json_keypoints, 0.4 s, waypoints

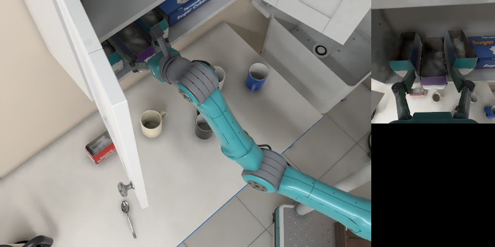R 1077 -400 585, 61 -61 -50, -71 -71 0, 80. Camera 966 155 1480, -2 -38 -93, -100 -7 5
{"arm": {"points": [1003.3, -326.1, 644.7, 1112.3, -364.5, 585.2, 1041.5, -435.1, 585.1]}}

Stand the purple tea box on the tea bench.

{"arm": {"points": [1003.3, -326.0, 644.7, 1103.2, -373.5, 585.2, 1050.7, -426.0, 585.1]}}
